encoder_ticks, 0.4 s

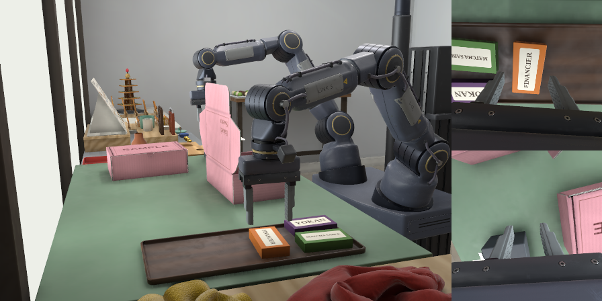R joints 8 22 7 75 -18 83 -80, 496 -302 150, 0 9 -100, 98 -18 -2, 40. L joints 1 44 -19 54 -7 80 67, 592 358 69, -1 0 -100, 98 -17 -1, 68. Torso joints 351. Base. Camera 952 1089 377, -34 -92 -21, -94 35 -2
2141,2297,2124,2900,1848,2995,1142,40,2058,2544,1835,2658,1970,2954,2809,68,351,0,0,2048

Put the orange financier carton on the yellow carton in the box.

2141,2297,2124,2900,1848,2994,1142,40,2069,2564,1835,2708,1973,2881,2811,68,351,0,0,2048
